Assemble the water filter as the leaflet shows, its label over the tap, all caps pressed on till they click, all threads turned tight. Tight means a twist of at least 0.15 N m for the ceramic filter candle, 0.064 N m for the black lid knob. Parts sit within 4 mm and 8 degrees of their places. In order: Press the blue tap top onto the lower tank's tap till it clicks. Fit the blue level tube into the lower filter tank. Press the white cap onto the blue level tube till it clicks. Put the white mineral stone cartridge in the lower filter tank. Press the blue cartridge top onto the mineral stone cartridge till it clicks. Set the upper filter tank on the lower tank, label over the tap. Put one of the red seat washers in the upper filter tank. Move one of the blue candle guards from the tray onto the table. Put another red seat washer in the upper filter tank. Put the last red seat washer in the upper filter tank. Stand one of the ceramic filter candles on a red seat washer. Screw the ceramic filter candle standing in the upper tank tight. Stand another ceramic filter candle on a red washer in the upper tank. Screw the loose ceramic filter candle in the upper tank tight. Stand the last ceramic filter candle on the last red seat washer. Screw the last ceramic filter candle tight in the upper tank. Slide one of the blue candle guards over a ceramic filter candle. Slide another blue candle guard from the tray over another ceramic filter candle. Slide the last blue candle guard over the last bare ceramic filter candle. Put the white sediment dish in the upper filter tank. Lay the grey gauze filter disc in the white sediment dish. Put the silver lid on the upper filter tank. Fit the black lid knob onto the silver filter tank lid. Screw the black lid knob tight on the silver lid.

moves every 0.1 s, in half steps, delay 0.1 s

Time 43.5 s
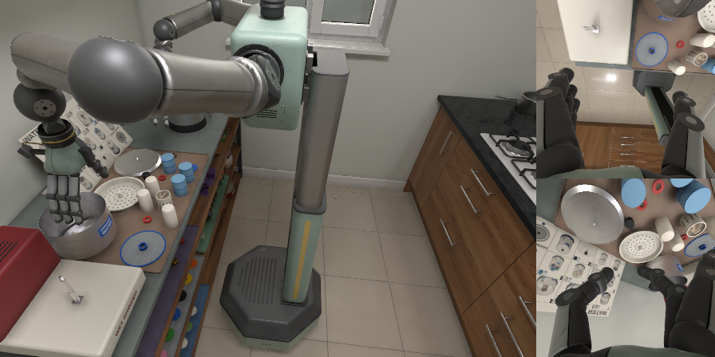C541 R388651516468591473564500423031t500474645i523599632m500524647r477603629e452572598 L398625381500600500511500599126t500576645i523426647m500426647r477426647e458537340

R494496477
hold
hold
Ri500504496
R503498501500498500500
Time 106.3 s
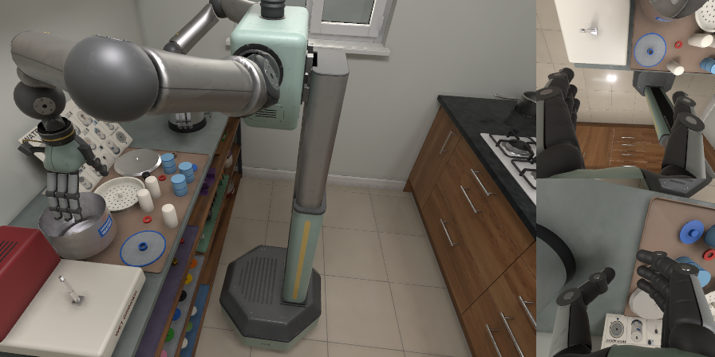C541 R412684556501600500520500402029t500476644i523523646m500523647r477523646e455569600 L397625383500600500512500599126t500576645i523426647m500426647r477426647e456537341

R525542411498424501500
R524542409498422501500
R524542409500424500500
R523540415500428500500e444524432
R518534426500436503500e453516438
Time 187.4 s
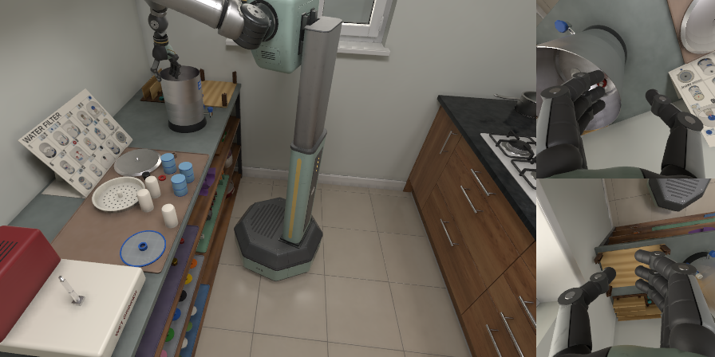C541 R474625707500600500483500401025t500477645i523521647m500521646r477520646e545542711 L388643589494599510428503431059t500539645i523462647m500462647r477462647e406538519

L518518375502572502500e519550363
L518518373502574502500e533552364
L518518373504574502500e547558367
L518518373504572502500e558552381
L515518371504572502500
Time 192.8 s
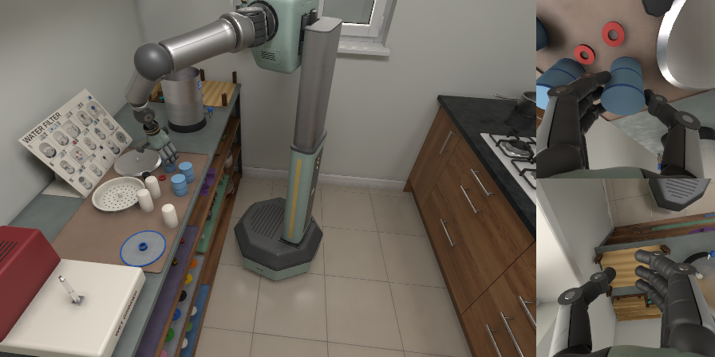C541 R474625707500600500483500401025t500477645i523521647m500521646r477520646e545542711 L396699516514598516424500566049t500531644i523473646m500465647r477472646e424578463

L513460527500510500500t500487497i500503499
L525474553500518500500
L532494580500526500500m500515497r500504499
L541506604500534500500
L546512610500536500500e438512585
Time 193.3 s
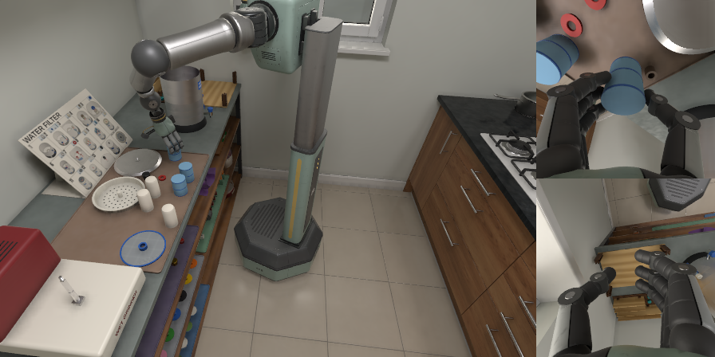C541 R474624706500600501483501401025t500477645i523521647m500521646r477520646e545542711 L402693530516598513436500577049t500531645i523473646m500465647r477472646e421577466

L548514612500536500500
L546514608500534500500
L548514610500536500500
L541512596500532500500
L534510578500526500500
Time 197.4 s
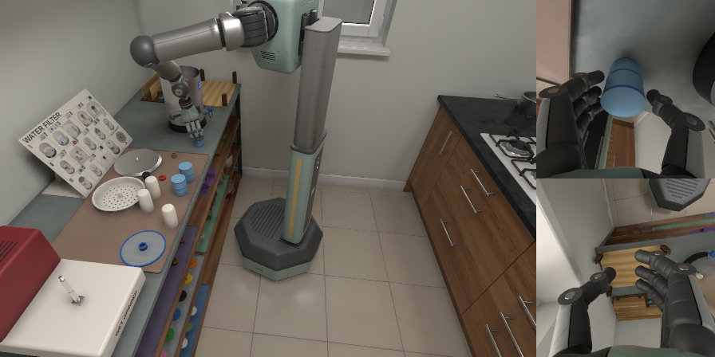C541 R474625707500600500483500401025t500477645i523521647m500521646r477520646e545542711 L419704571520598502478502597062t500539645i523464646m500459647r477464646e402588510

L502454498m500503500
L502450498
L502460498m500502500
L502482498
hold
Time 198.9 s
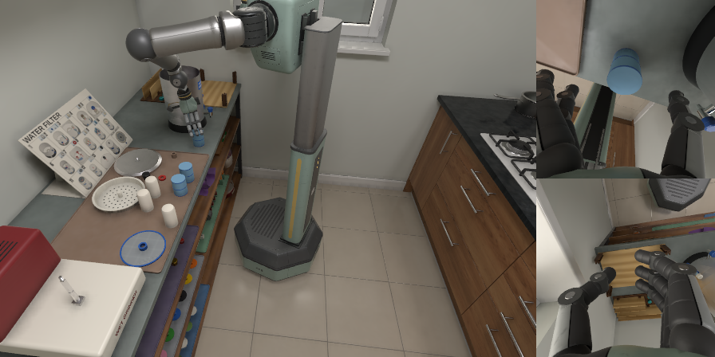C541 R474625707500600500483500401025t500477645i523521647m500521646r477520646e545542711 L419693571520598502478502597126t500572646i523406636m500427647r477404635e402582507

Lr500496496
L500500494500498500500t500498500m500503500r500493494
L497500490500494500500t500494500m500507500
L495502480500486502500t500490500i500499499m500510500
L492506470500476502500t500489499m500510499
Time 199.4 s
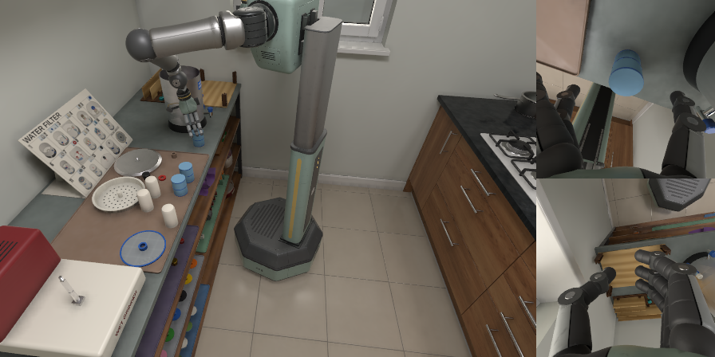C541 R474625707500600500483500401025t500477645i523521647m500521646r477520646e545542711 L418693570519598503474502597122t500571646i523398630m500431647r477400631e402582506

L488508461498468502500t500490499m500510499
L484508453498462504500t500492500m500510500
L483510449498458504500t500494500m500511500
L483512449498458504500t500494500m500511500
L483510451498458504500t500494500m500512498
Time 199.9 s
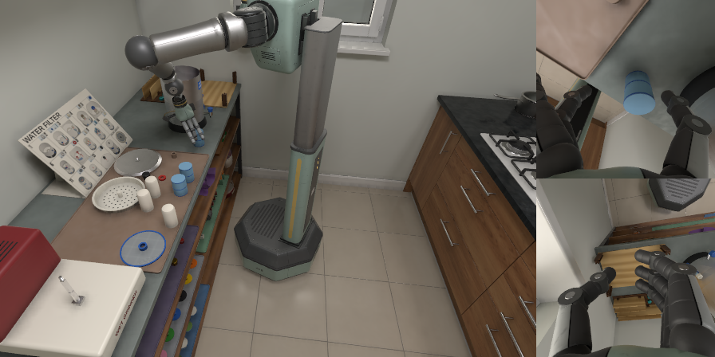C541 R474625707500600500483500401025t500477645i523521647m500521646r477520646e545542711 L414696559515599507443503582094t500559645i523397629m500447647r477399630e406583493

L483510451498458504500t500493500m500512494e520496455
L483510451498458502500t500492499m500512489
L481510451496458502500t500491499m500511486
L483512449496458502500t500491497m500510490
L483510449496458502500t500491493m500503494
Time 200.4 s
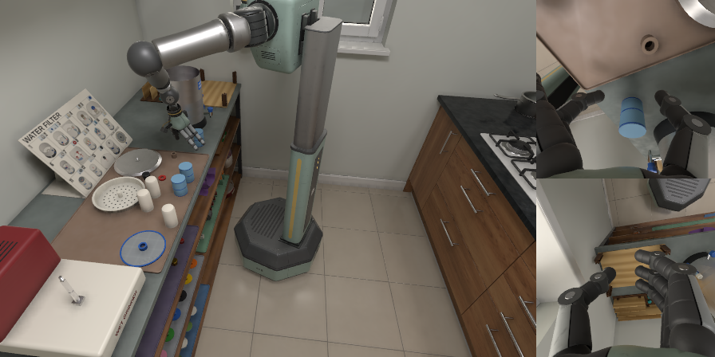C541 R474625707500600500483500401025t500477645i523521647m500521646r477520646e545542711 L409699545509599509415503553065t500549645i523397629m500467634r477398630e412583481

L483510451496460502500t500491491m500503498
L483510451496460502500t500490487m500502499
L482510453496460502500t500490489
L482510453496458502500t500491495m500503499r500499499
L483510451496458500500t500494502i500504503m500514495r500501501
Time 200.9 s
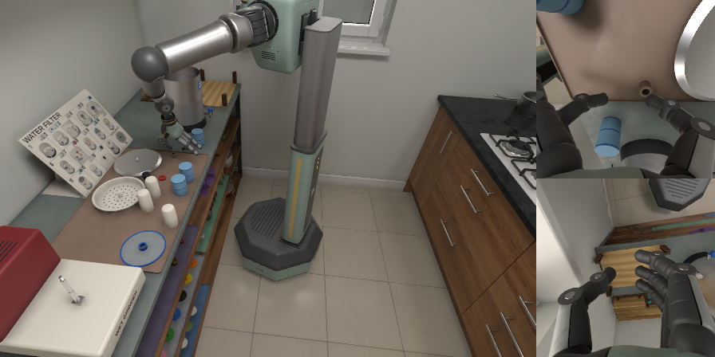C541 R474625707500600500483500401025t500477645i523521647m500521646r477520646e545542711 L403702532504600508401503516045t500533630i523397629m500471630r477398630e418583471

L483510451496458500500t500504502i500499500m500501500r500499499
L484510453496460500500t500501498
L484510453496460500500t500500497i500498498
L481510451496458500500t500501499m500499500
L483510451496458500500t500494498i500504503m500512495r500501500
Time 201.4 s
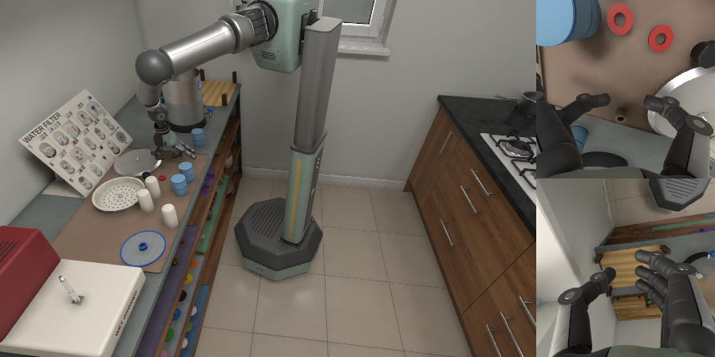C541 R474625707500600500483500401025t500477645i523521647m500521646r477520646e545542711 L398706519502600505403503476041t500531629i523398629m500473630r477399631e422583466

L483510451496458500500t500498500i500499500m500499501r500498498e506498494
L483510451496458498500r500497497e504498496
L484508457498462498500r500496496e504500496
L486508461498466498500m500496501r500496496
L488506469498474500500
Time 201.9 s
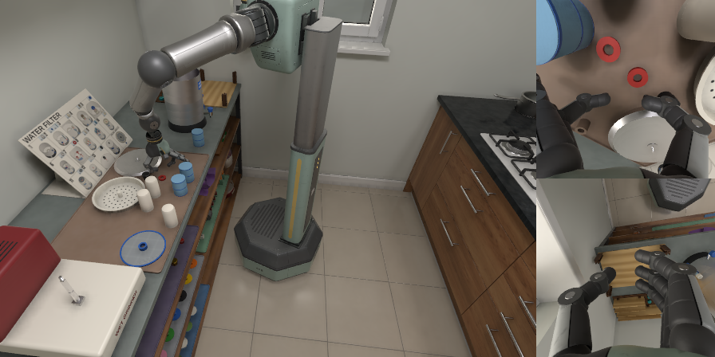C541 R474625706500600500483500401025t500477645i523521647m500521646r477520646e545542711 L393709506502600503419503441039t500529629i523397629m500473631r477401632e425583463

L493504478498482500500
L499500488
L502498496500498500500
L502498500
hold
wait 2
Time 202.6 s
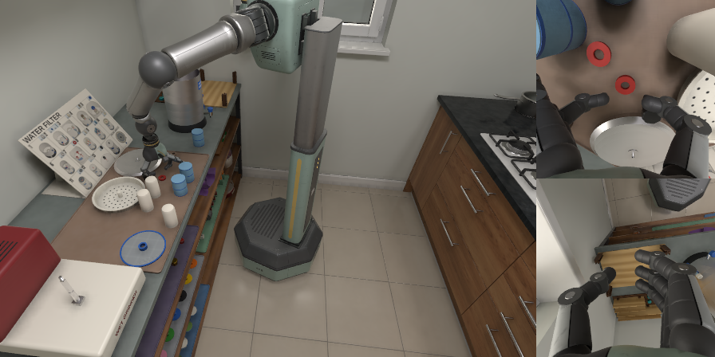C541 R474625706500600500483500401025t500477645i523521647m500521646r477520646e545542711 L391710502502600502427503432040t500529629i523397629m500472631r477401632e426583462

hold
L502498502
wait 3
L506516500
L508534498
L506536498
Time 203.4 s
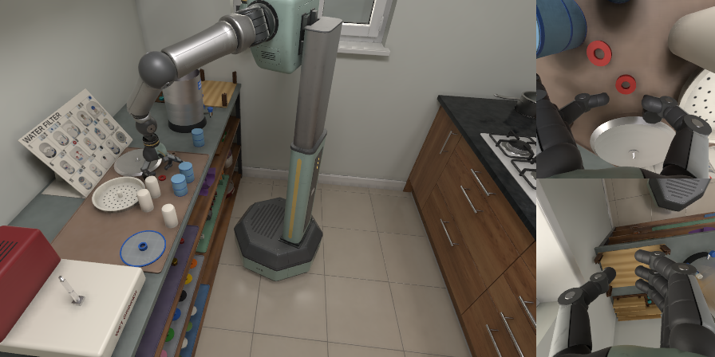C541 R474625706500600500483500401025t500477645i523521647m500521646r477520646e545542711 L391711502502600502426503432040t500529629i523397629m500472631r477401632e425584463

L502530500
L502518500
L502510500
hold
hold
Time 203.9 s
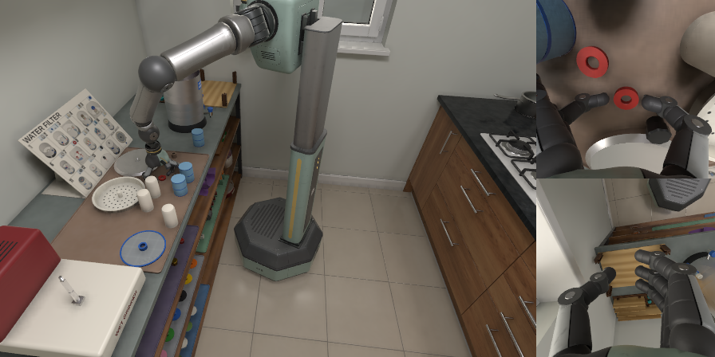C541 R474625707500600500483500401025t500477645i523521647m500521646r477520646e545542711 L392718502502600502427503432040t500529629i523397629m500472631r477401632e424588465

hold
Lt500495500m500504500r500496497
Lt500494500m500505500
Lm500505500
Lm500505500
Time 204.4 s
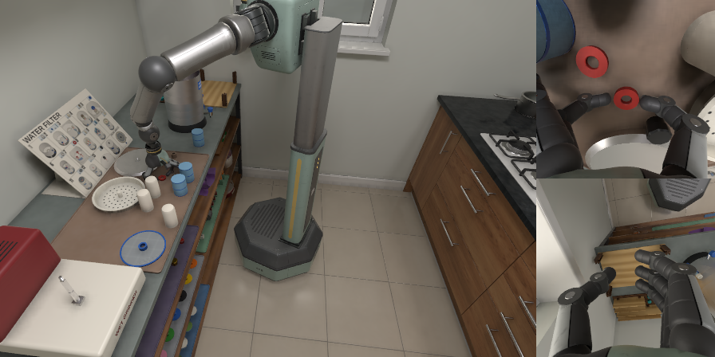C541 R474625707500600500483500401025t500477645i523521647m500521646r477520646e545542711 L392718502502600502427503432033t500526629i523397629m500475631r477398630e424588466

Lm500505500
Lt500501500m500501500
Lt500501499i500502501m500503498r500501501
Lt500499498i500505504m500505497r500505504
L502500498i500506505r500506505
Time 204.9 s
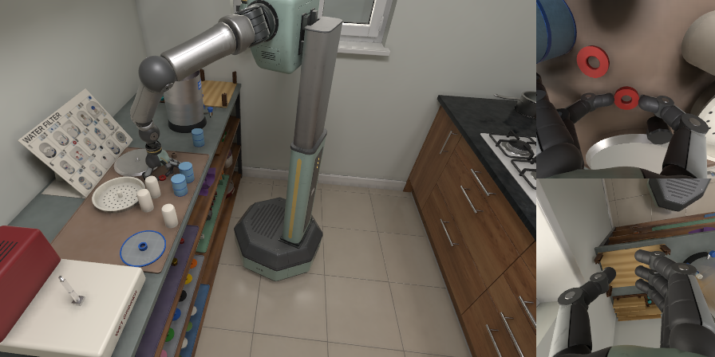C541 R474625707500600500483500401025t500477645i523521647m500521646r477520646e545542711 L392718502502600502426503432029t500525629i523398630m500479630r477398629e424588466

Lt500497499i500506505m500505499r500506505
Li500506505r500506505
Li500506505r500506505
Lt500496500i500507505r500506505
L500494498t500496499m500505498
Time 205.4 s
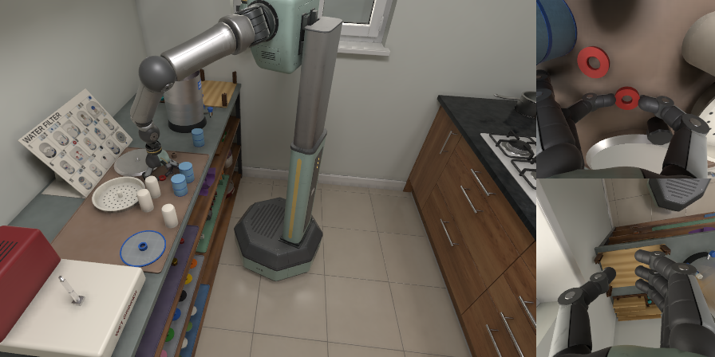C541 R474625707500600500483500401025t500477645i523521647m500521646r477520646e545542711 L392718502502600502426503432027t500525628i523404635m500480630r477404635e424588466

L500486498r500504503
L500472502t500496499i500506504
L502456508i500506503m500505498
L505452524500506500500i500505503
L509460556500516500500i500504502m500505499
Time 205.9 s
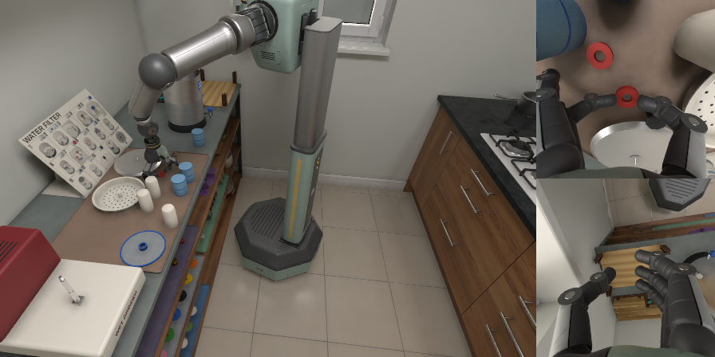C541 R474625706500600500483500401025t500477645i523521647m500521646r477520646e545542711 L392711503502600502426503433024t500523629i523414641m500482630r477408638e425585463

L510472588498524500500t500496499i500504502e464500540
L512486614500528500500e449510563
L512492618500530500500e448516573
L513494607500528498500
L510494582500522500500
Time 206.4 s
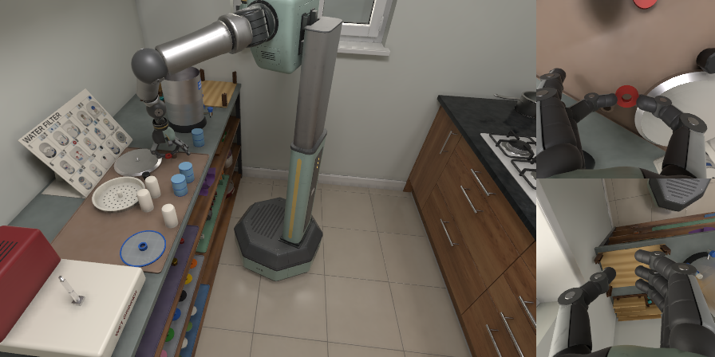C541 R474625707500600500483500401025t500477645i523521647m500521646r477520646e545542711 L395706530502600502412503453023t500523629i523418643m500482631r477408638e417585474

L509496554500514500500t500496498m500506497
L505496528500508500500
L503498510
hold
hold
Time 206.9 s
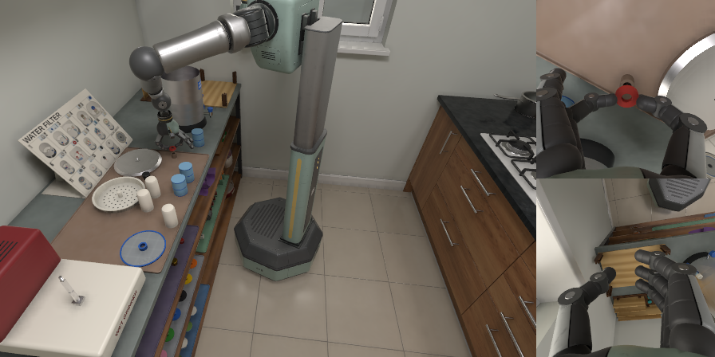C541 R474625707500600500483500401025t500477645i523521647m500521646r477520646e545542711 L396705540503600501408503461023t500523629i523418643m500482631r477408638e411587483

hold
hold
L502504498
L502510498502500502500
L502518498
L504522498500500504500
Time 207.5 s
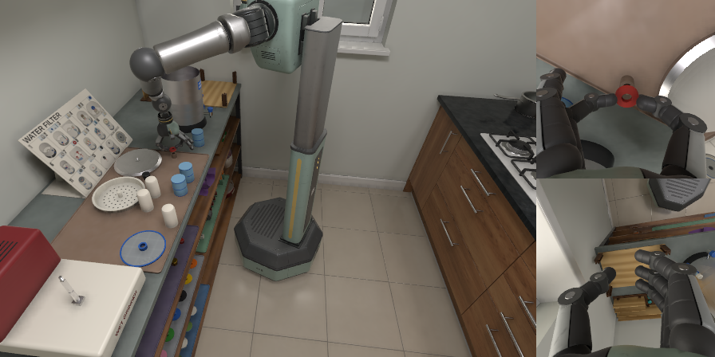C541 R474625707500600500483500401025t500477645i523521647m500521646r477520646e545542711 L396707540502600502408503461023t500523629i523418643m500482631r477408638e411588483

L504518500
L502510500
L500504498
hold
hold
